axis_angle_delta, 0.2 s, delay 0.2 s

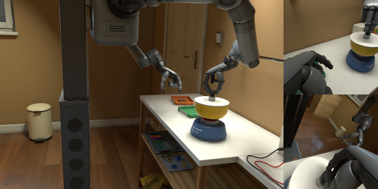R 496 -64 981, 1 0 -100, -57 82 0, 24, tips 16 26 123, 25 67 124, 6 66 124, -13 41 58. L 388 190 928, -15 -52 -84, -98 17 7, 53, tips 17 1 124, 28 -93 125, 6 -44 75, -13 -40 67. Base. Camera -82 -1092 1248, 22 94 -25, 97 -22 3

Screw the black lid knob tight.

right position: 0.0 0.1 0.0; rotation: 0.01 0.00 -1.00 51.3; gripper: 1.0; thumb: 0.3 2.3 -0.7; index: -0.1 -1.2 -0.3; middle: 0.0 -0.9 -0.3; ring: 0.0 0.1 -0.2
left position: 0.0 0.1 0.0; thumb: 0.0 0.0 0.0; index: 0.1 0.0 0.0; middle: 0.0 0.0 -0.1; ring: 0.0 0.0 0.0
base: 0.0 0.0 0.0
